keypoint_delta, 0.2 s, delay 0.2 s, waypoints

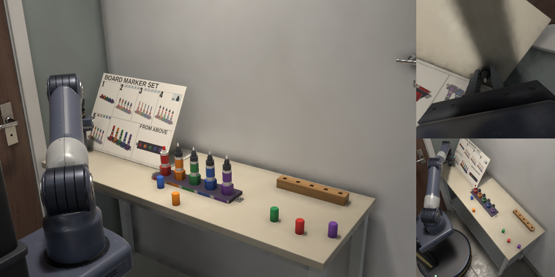R -506 673 1659, 0 100 -1, -99 0 -12, 24. Base. Camera 693, -1 37 93, 100 3 0

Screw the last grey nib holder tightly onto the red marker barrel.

R521467485476501501525501501 B500500500
